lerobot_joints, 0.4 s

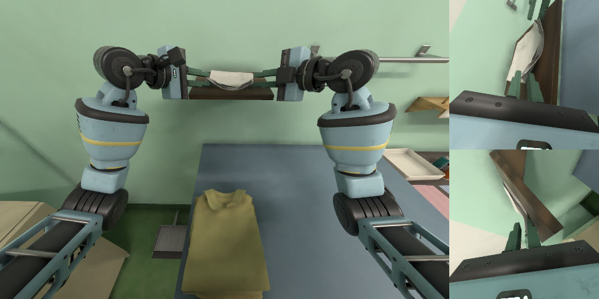R joints 81 13 -14 102 -128 78 101, 636 -96 387, 67 69 -29, -40 0 -91, 14. L joints 83 9 -17 99 -132 78 103, 643 59 386, 66 -68 -31, -42 1 -91, 14. Torso joints 420. Base. Head 0 43. Camera 190 0 532, 73 0 -68, 0 -100 0
{"right_j1.pos": 80.9, "right_j2.pos": 13.2, "right_j3.pos": -14.2, "right_j4.pos": 102.4, "right_j5.pos": -127.8, "right_j6.pos": 77.8, "right_j7.pos": 101.3, "right_grip.pos": 12, "left_j1.pos": 82.8, "left_j2.pos": 8.6, "left_j3.pos": -16.9, "left_j4.pos": 99.5, "left_j5.pos": -132.1, "left_j6.pos": 77.9, "left_j7.pos": 102.6, "left_grip.pos": 13, "t1.pos": 419.5, "forward.pos": 0.0, "left.pos": 0.0, "turn_left.pos": 0.0, "pan.pos": 0.1, "tilt.pos": 43.0}

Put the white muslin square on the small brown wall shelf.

{"right_j1.pos": 80.5, "right_j2.pos": 14.5, "right_j3.pos": -13.0, "right_j4.pos": 102.7, "right_j5.pos": -126.3, "right_j6.pos": 78.2, "right_j7.pos": 100.4, "right_grip.pos": 12, "left_j1.pos": 82.3, "left_j2.pos": 9.9, "left_j3.pos": -15.8, "left_j4.pos": 100.0, "left_j5.pos": -130.7, "left_j6.pos": 78.4, "left_j7.pos": 101.9, "left_grip.pos": 13, "t1.pos": 419.5, "forward.pos": -0.1, "left.pos": -0.2, "turn_left.pos": 0.0, "pan.pos": 0.1, "tilt.pos": 43.0}
